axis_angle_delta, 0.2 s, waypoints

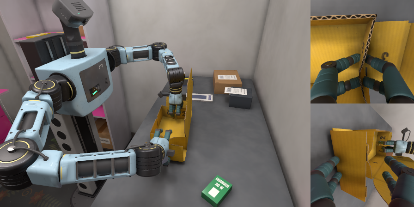R 468 -161 856, -4 84 -53, -3 53 85, 89, tips 19 -53 131, 19 52 131, -19 52 131, -19 -53 131. L 457 120 808, 1 0 -100, -1 100 0, 0, tips 18 4 129, 19 -9 126, -19 -7 105, -19 7 105. Base. Camera 622 -659 1342, -29 82 -50, 95 30 -7

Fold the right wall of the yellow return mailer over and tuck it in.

right position: 0.1 0.3 0.2; rotation: 0.94 0.34 0.10 0.3; gripper: 8.6; thumb: 0.0 0.2 0.0; index: 0.0 -0.1 0.0; middle: 0.0 -0.1 -0.1; ring: 0.0 0.2 0.0
left position: 0.0 0.2 -1.0; rotation: 0.04 0.95 -0.31 1.0; thumb: 0.1 -1.5 -0.8; index: 0.0 1.9 -1.1; middle: 0.0 1.0 -0.7; ring: 0.0 -1.0 -0.7
base: 0.0 0.0 0.0
